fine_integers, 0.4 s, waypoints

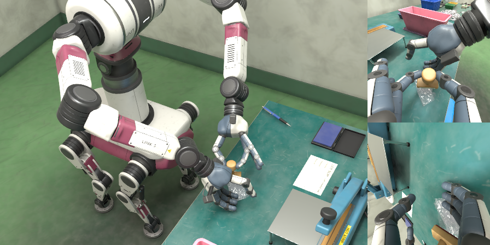R 741 -313 44, 60 22 -77, -72 -26 -64, 55, tips 0 -37 145, 23 35 147, 0 36 146, -23 35 147. L 677 -255 103, 36 -79 -50, -91 -42 0, 23, tips 0 21 144, 23 -87 141, 0 -19 146, -23 -81 144. Camera 1226 -1113 1268, -46 56 -69, 83 54 -12
74095,-31324,4413,-20645,14425,-5208,5515,0,-3728,14495,2303,3530,14688,0,3557,14647,-2303,3539,14669,67679,-25469,10313,19655,-12575,11321,2258,0,2122,14437,2303,-8727,14109,0,-1905,14613,-2303,-8140,14396

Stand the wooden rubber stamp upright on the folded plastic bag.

74087,-31340,4413,-20643,14423,-5208,5485,0,-3692,14492,2303,3520,14695,0,3595,14663,-2303,3585,14675,68045,-25486,9586,20401,-11870,11809,766,0,497,13772,2303,-8696,14129,0,532,13566,-2303,-8107,14413
